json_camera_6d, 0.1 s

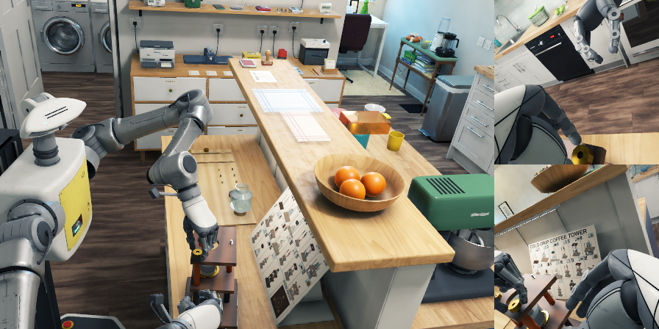R -122 317 1022, -32 -1 95, 95 -9 31, 19, tips 16 33 134, 25 69 135, 6 68 135, -11 69 131. L -135 234 1183, -10 85 51, -69 -43 58, 18, tips 15 -27 134, 17 -74 135, 7 -48 76, -11 -44 69. Base. Camera 1888, 8 -86 -50
{"right": {"position": [-0.122, 0.317, 1.022], "rotation": [-0.082, -0.996, -0.039, 0.945, -0.090, 0.313], "gripper": 0.019, "thumb": [0.016, 0.033, 0.134], "index": [0.025, 0.069, 0.135], "middle": [0.006, 0.068, 0.135], "ring": [-0.011, 0.069, 0.131]}, "left": {"position": [-0.135, 0.234, 1.183], "rotation": [-0.714, 0.297, -0.633, -0.693, -0.427, 0.581], "gripper": 0.018, "thumb": [0.015, -0.027, 0.134], "index": [0.017, -0.074, 0.135], "middle": [0.007, -0.048, 0.076], "ring": [-0.011, -0.044, 0.069]}, "base": [0.000, 0.000, 0.000]}

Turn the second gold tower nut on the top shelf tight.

{"right": {"position": [-0.122, 0.317, 1.021], "rotation": [-0.082, -0.996, -0.039, 0.946, -0.090, 0.312], "gripper": 0.019, "thumb": [0.016, 0.033, 0.134], "index": [0.025, 0.068, 0.136], "middle": [0.006, 0.068, 0.135], "ring": [-0.011, 0.069, 0.131]}, "left": {"position": [-0.134, 0.235, 1.181], "rotation": [-0.303, 0.464, -0.832, -0.949, -0.227, 0.218], "gripper": 0.018, "thumb": [0.015, -0.028, 0.134], "index": [0.017, -0.074, 0.135], "middle": [0.007, -0.048, 0.078], "ring": [-0.011, -0.044, 0.071]}, "base": [0.000, 0.000, 0.000]}
